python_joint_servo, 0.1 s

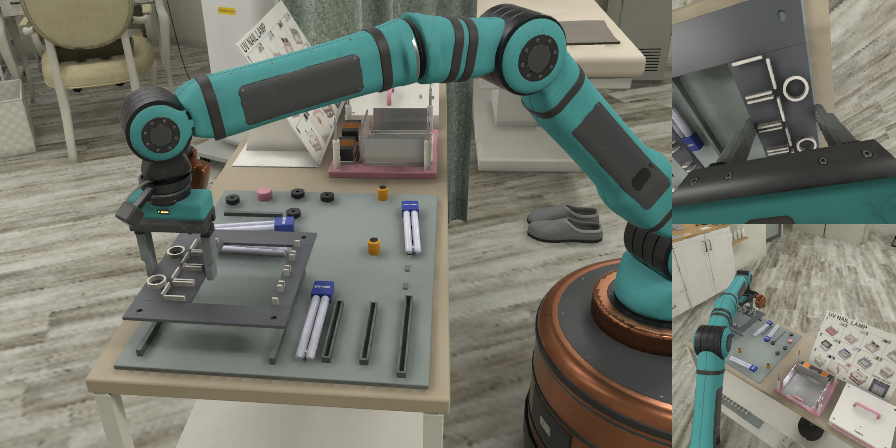R joints -53 38 59 0 83 120, 631 769 73, 0 1 -100, 92 40 1, 80. Camera -36 1363 610, 48 -73 -48, -85 -53 -5
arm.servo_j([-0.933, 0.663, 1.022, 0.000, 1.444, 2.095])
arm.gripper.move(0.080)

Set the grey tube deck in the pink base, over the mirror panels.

arm.servo_j([-0.892, 0.581, 1.067, 0.002, 1.485, 2.056])
arm.gripper.move(0.070)
